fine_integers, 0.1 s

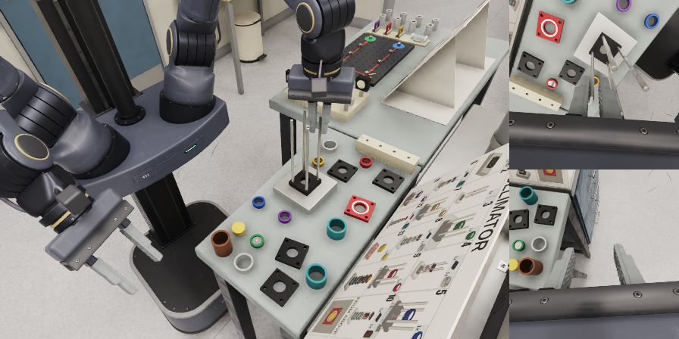R 510 -217 177, 60 22 -77, 35 -94 0, 48. L 501 197 196, 0 0 -100, -85 -53 0, 11. Base. Camera 834 -220 630, -56 41 -72, 67 74 -9
51027,-21651,17661,-28000,-5036,-10208,4761,50065,19688,19582,-27440,15256,8,1143,0,0,0

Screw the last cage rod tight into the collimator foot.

51024,-21632,17672,-28000,-5038,-10210,4761,50112,19715,19601,-28889,12307,29,17,-12,10,-3
